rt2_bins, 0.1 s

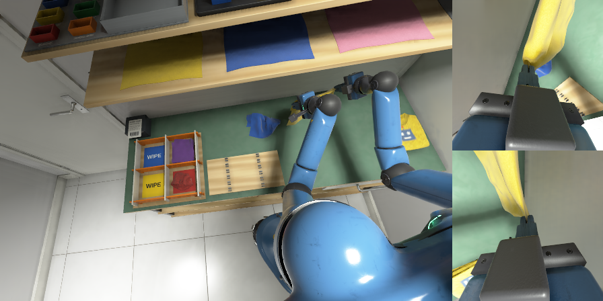R 661 -152 265, 59 16 -79, 76 21 61, 2. L 606 46 266, 59 17 -79, -76 -21 -62, 2. Base. Camera 112 316 1044, 39 6 -92, -11 -99 -11

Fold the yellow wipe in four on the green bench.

0 128 128 128 128 128 128 252 128 128 128 128 128 128 255 128 116 128
